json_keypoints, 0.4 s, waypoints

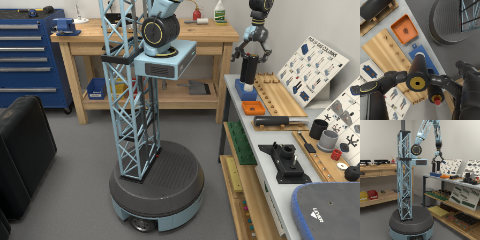R 477 216 978, 1 0 -100, -96 29 -1, 43, tips 0 -39 162, 30 94 176, 0 27 157, -30 94 176. Base. Camera 493 -1124 1450, -24 80 -55, 96 29 1
{"arm": {"points": [475.2, 215.3, 1097.9, 506.8, 206.8, 978.3, 446.8, 224.7, 977.5], "thumb": [0.0, -38.7, 161.9], "index": [30.3, 94.0, 175.9], "middle": [0.0, 27.2, 157.2], "ring": [-30.3, 94.3, 176.1]}, "base": [0.0, 0.0, 0.000]}

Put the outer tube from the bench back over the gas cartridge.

{"arm": {"points": [474.2, 215.9, 1082.0, 499.1, 209.4, 962.4, 453.2, 223.1, 961.7], "thumb": [0.0, -25.4, 156.7], "middle": [0.0, 7.9, 147.9], "ring": [-30.3, 94.2, 176.2]}, "base": [0.0, -0.1, 0.000]}
